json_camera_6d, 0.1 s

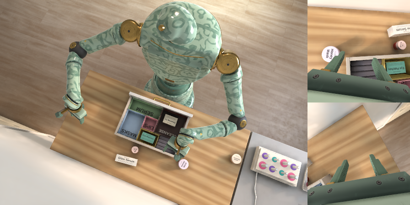R -421 85 1175, -21 49 84, -78 -61 17, 59. L 96 286 1175, -30 60 74, -81 -57 14, 75. Base. Camera 2094, -1 -25 -97
{"right": {"position": [-0.421, 0.085, 1.175], "rotation": [-0.596, 0.620, -0.511, -0.776, -0.609, 0.165], "gripper": 0.059}, "left": {"position": [0.096, 0.286, 1.175], "rotation": [-0.505, 0.561, -0.656, -0.810, -0.570, 0.137], "gripper": 0.075}, "base": [0.000, 0.000, 0.000]}

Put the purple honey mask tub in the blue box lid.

{"right": {"position": [-0.421, 0.085, 1.175], "rotation": [-0.596, 0.620, -0.511, -0.775, -0.610, 0.164], "gripper": 0.059}, "left": {"position": [0.137, 0.317, 1.178], "rotation": [-0.542, 0.489, -0.684, -0.765, -0.624, 0.160], "gripper": 0.075}, "base": [0.000, 0.000, 0.000]}
